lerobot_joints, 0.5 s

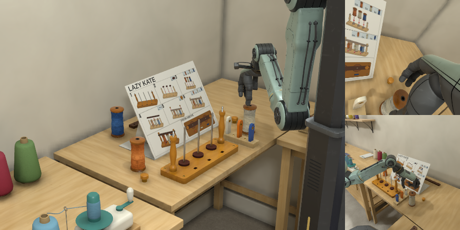R joints 28 -2 118 -1 -78 5, 510 -204 168, 4 3 -100, 84 -53 2, 69, tips 19 12 149, 31 101 150, 8 101 150, -14 49 79. Torso joints 751. Base. Camera -1031 1343 1013, 73 -56 -39, -60 -80 1
{"j1.pos": 27.7, "j2.pos": -1.9, "j3.pos": 118.1, "j4.pos": -0.9, "j5.pos": -78.1, "j6.pos": 5.3, "grip.pos": 60, "thumb_x.pos": 19.2, "thumb_y.pos": 12.4, "thumb_z.pos": 148.6, "index_x.pos": 30.8, "index_y.pos": 100.9, "index_z.pos": 149.8, "middle_x.pos": 8.3, "middle_y.pos": 100.7, "middle_z.pos": 149.8, "ring_x.pos": -13.6, "ring_y.pos": 48.7, "ring_z.pos": 79.5, "t1.pos": 751.2, "forward.pos": 0.0, "left.pos": 0.0, "turn_left.pos": 0.0}

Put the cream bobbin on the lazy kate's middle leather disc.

{"j1.pos": 32.2, "j2.pos": 1.2, "j3.pos": 111.1, "j4.pos": 3.6, "j5.pos": -75.3, "j6.pos": -5.1, "grip.pos": 59, "thumb_x.pos": 19.2, "thumb_y.pos": 12.8, "thumb_z.pos": 148.6, "index_x.pos": 30.8, "index_y.pos": 100.3, "index_z.pos": 149.8, "middle_x.pos": 8.3, "middle_y.pos": 99.8, "middle_z.pos": 149.8, "ring_x.pos": -13.6, "ring_y.pos": 48.8, "ring_z.pos": 79.9, "t1.pos": 751.3, "forward.pos": 0.1, "left.pos": 0.0, "turn_left.pos": 0.0}
